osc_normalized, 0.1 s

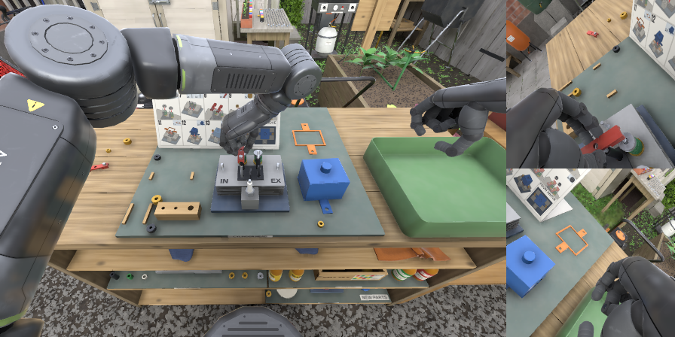R 369 -328 245, 0 -1 -100, 97 26 0, 16, tips 18 25 106, 17 68 108, 6 43 74, -10 40 66, -22 39 59. L 461 28 149, 1 2 -100, 2 -100 -2, 11, tips 15 -34 124, 24 -60 125, 7 -59 125, -10 -42 56, -22 -41 51. Base. Head 0 45. Camera 71 -4 496, 68 0 -73, 0 -100 0

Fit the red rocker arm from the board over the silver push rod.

[0.000, 0.000, 0.000, 0.000, 0.000, 0.000, 0.68, 0.000, 0.000, 0.000, 0.000, 0.000, 0.000, 0.000, 0.000, 0.000, 0.000, 0.000, 0.000, 0.000, 0.000, 0.000, -0.001, -0.004, -0.018, 0.000, 0.000, 0.000, 1.00, 0.000, 0.000, 0.000, 0.000, 0.000, 0.000, 0.000, 0.000, 0.000, 0.000, 0.000, 0.000, 0.000, 0.000, 0.000, 0.000, 0.000, 0.000, 0.000, 0.000]
